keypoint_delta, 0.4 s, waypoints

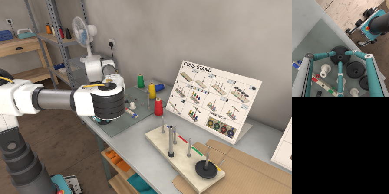R -269 604 831, 0 100 0, -84 0 54, 38, tips 0 -25 199, 22 12 200, -22 13 199. Base. Camera 630, -3 50 87, 100 6 0

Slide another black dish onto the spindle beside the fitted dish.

R500500500480500513520500487t500510500i490494499m510494499 B500500500
